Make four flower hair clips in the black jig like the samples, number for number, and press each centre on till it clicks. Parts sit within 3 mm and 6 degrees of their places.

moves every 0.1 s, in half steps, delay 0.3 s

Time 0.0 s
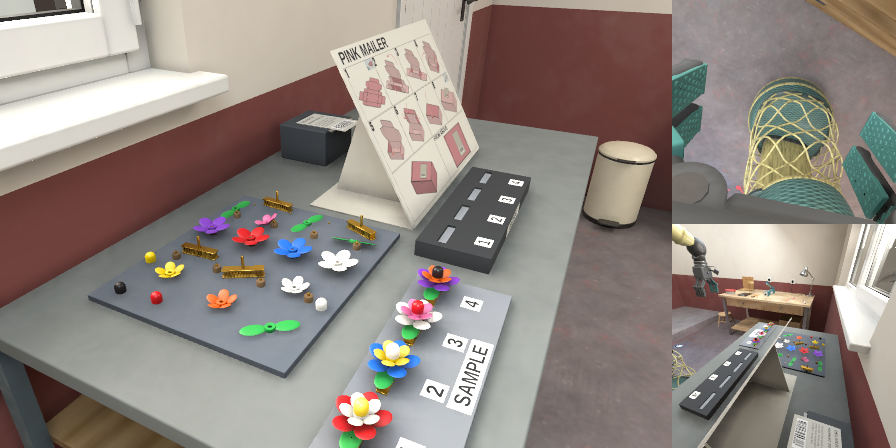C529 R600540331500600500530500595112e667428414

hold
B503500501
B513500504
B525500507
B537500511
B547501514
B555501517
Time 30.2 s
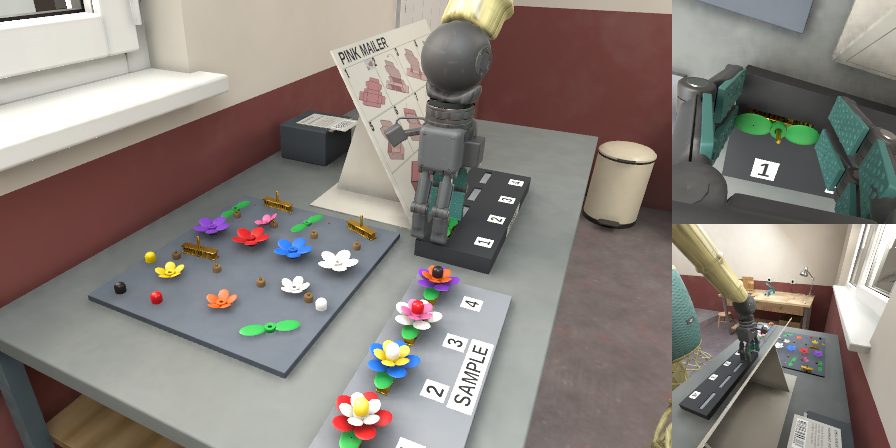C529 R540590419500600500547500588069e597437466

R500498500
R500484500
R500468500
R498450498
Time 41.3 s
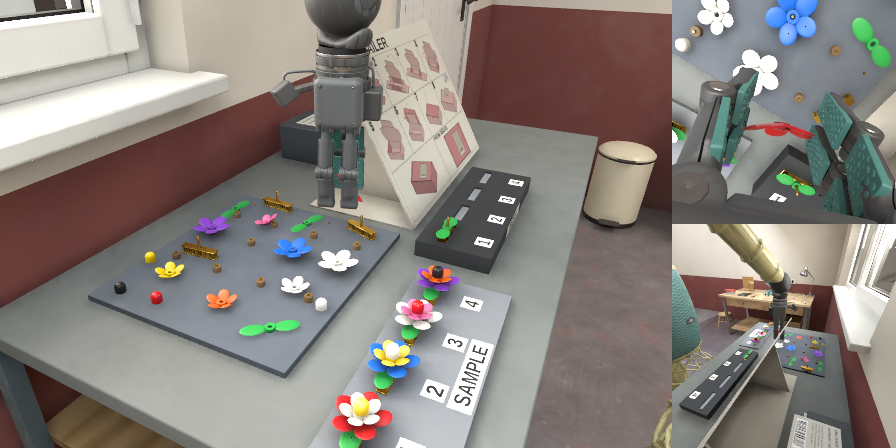C529 R501571407501600500517500598052e584447467

R409530475e434550460
R429550480
R451562487
R474556495
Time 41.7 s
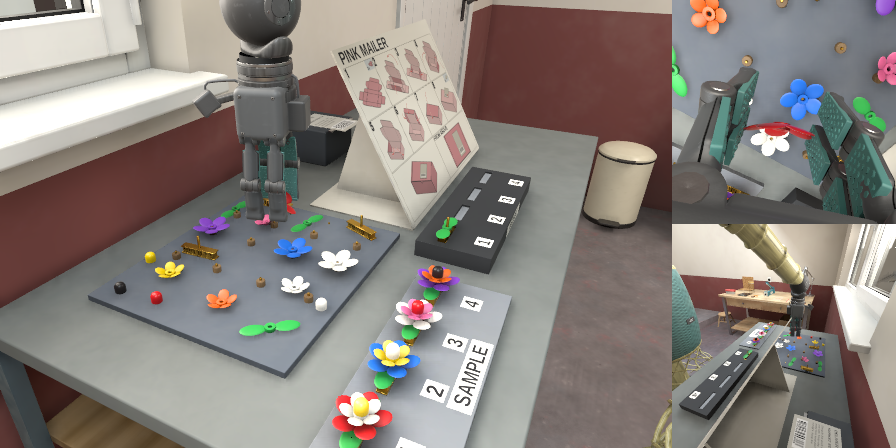C529 R479574400501600500517500599052e569456458

R492542498
R500534500
R502534500
R500534500e490518503
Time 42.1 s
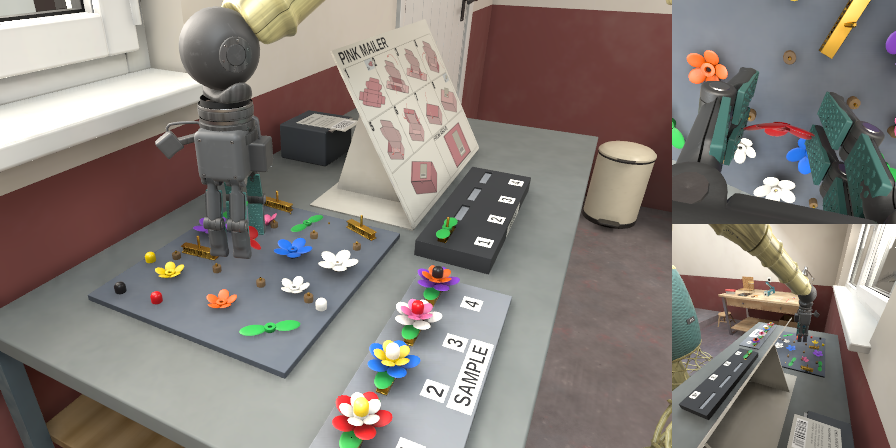C529 R470585398500600500517500599052e559466452

R500530500
R500522500
R500512500
R502506500
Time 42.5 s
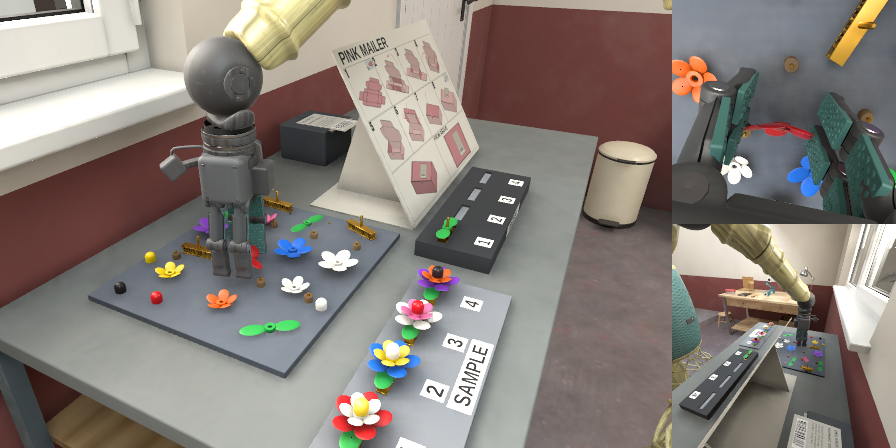C529 R470593398500600500517500599052e556469452

hold
hold
hold
R500500500500500500509
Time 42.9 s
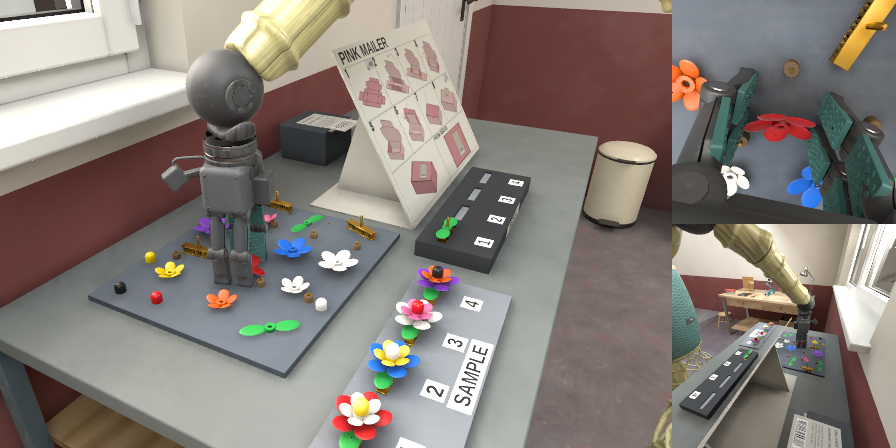C529 R470595398500600500517500599052e555471451

hold
hold
hold
R500494498
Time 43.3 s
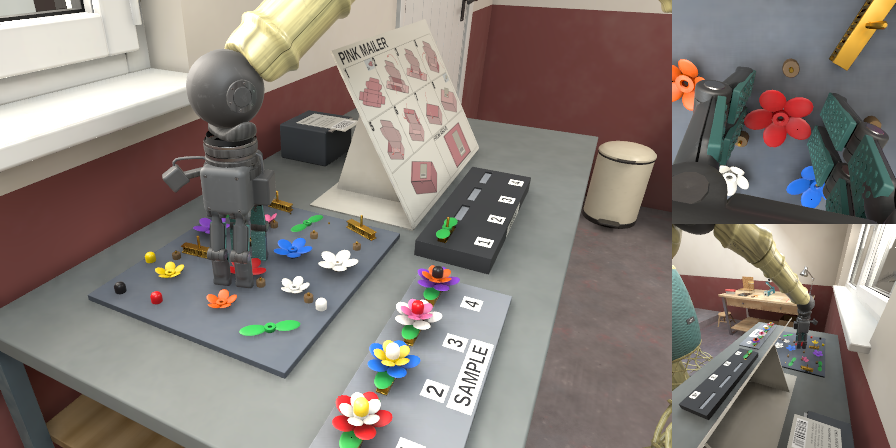C529 R470595398500600500517500599061e555471451

R500486498
R500474500500502500507
R500462500
R500460500500502500500
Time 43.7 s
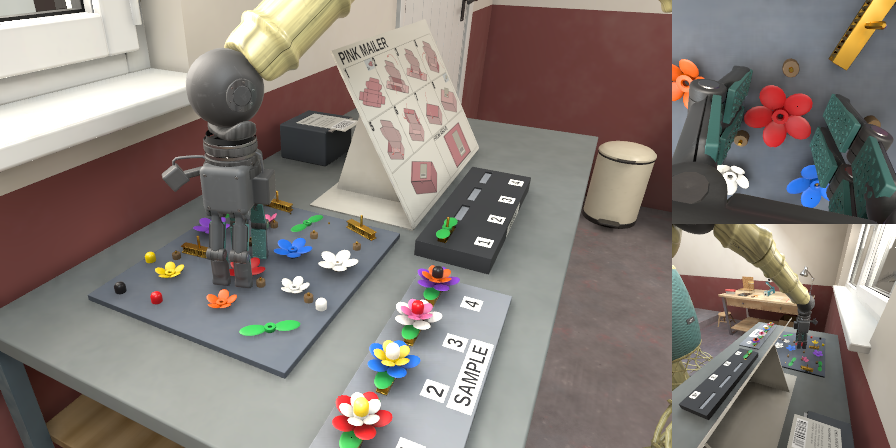C529 R470595398500600500517500599061e555471451

R500470500500504500500
R498482500500504500500
R498492500
hold
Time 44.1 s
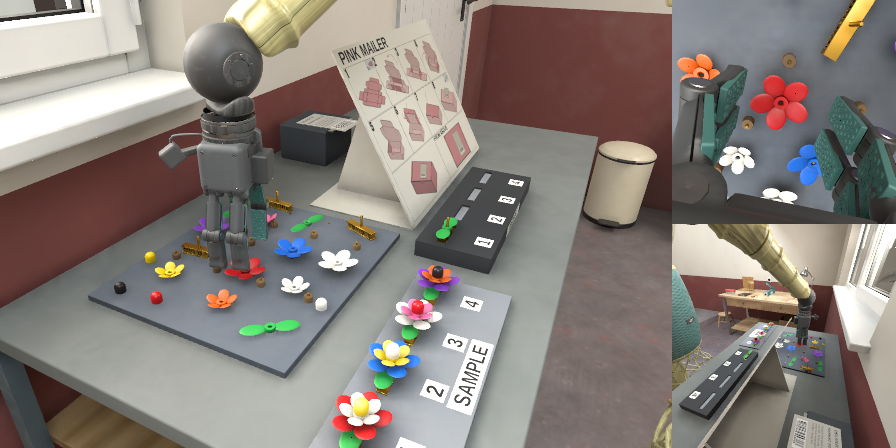C529 R470587398500600500519500598067e558467451

hold
R500508498500498500494e496510506
R500518498500496500500
R500530498
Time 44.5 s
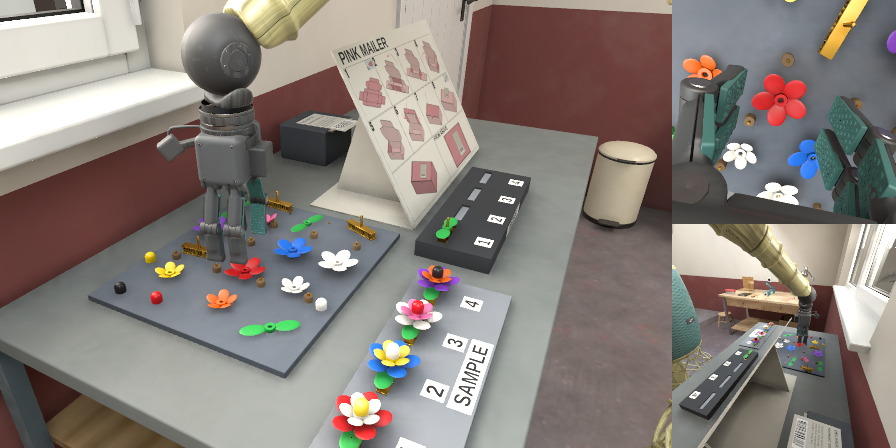C529 R470586398500600500520500598067e559466451

R498536498500498500500
R500534498
R500528500
R500514500
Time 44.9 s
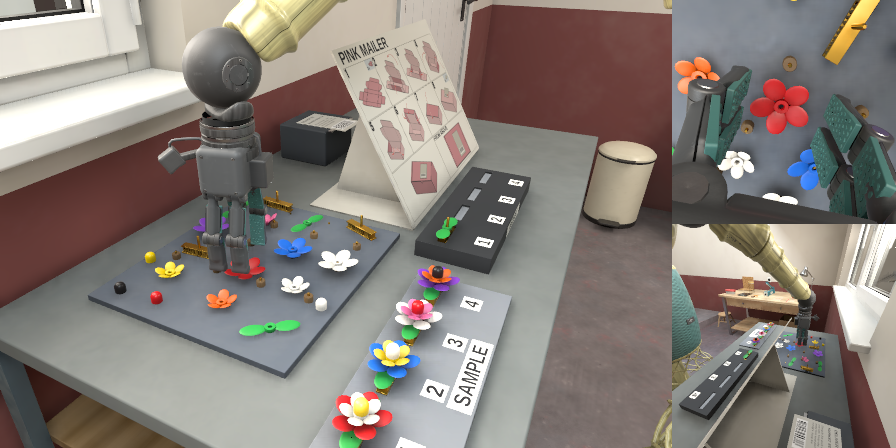C529 R470590397500600500518500598062e557468452

hold
hold
R502500500500500500490
hold
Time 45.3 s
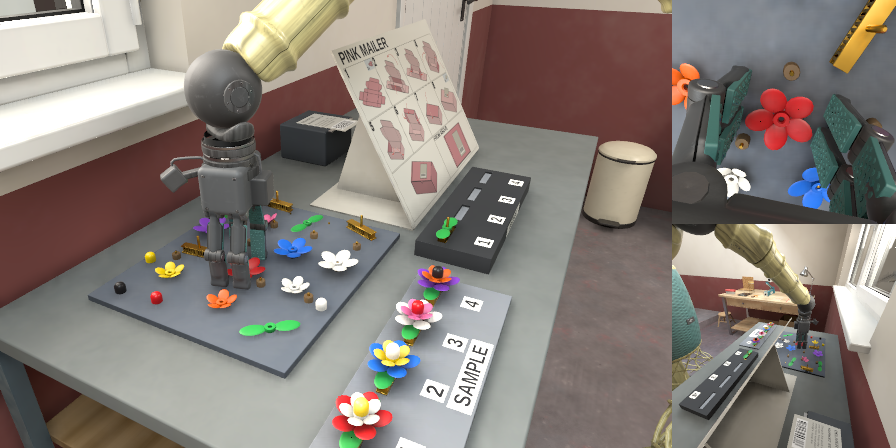C529 R470595397500600500518500598062e555471451

hold
hold
hold
hold
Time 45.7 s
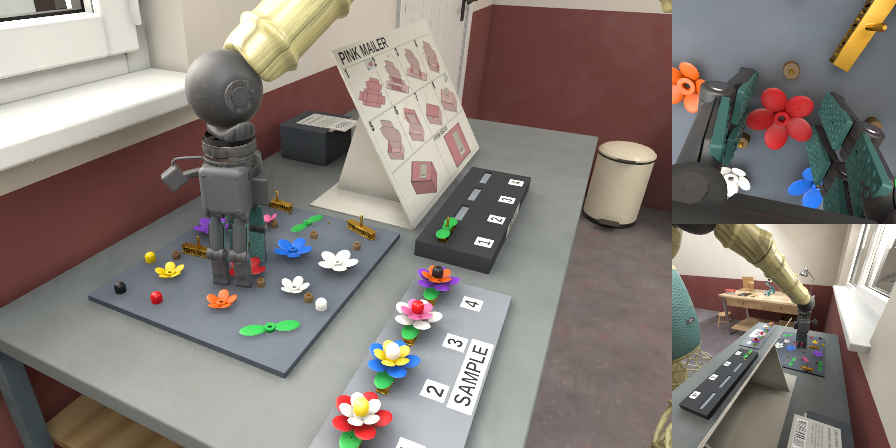C529 R470595397500600500518500598052e555471451

R500486500
R500468500
R500444500e518478509
R502430500e523472511
R510432503e527468512
R524444505e531466514
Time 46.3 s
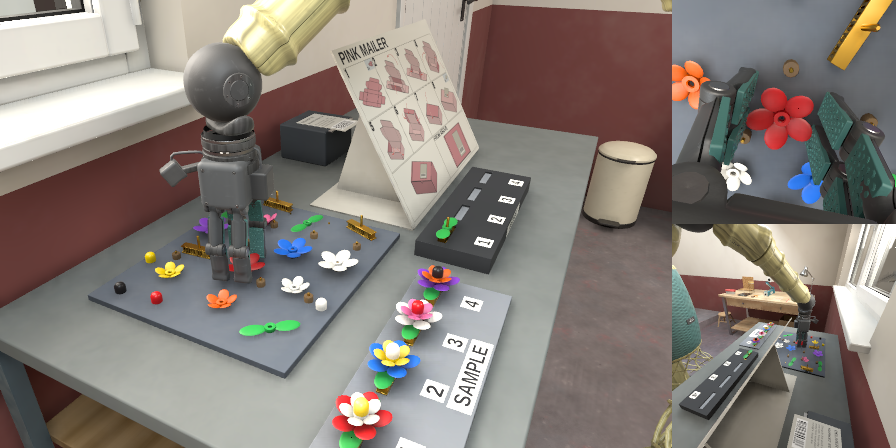C529 R470592398500600500518500598052e556469451

R549460513e541460524
R575470518e552454535
R595482525e560454539
R603494528e564456540
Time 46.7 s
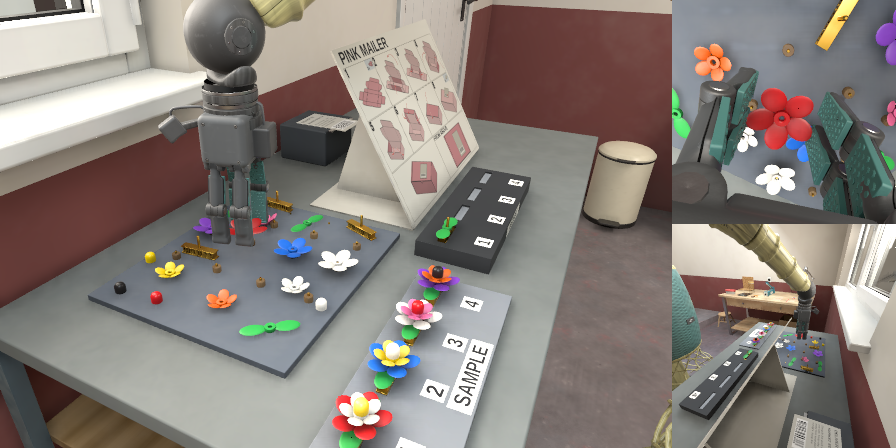C529 R472579398500600500518500598052e562463454

R603500528e564462540
R603500526e562464537
R605500526e564466536
R605500528e564468534
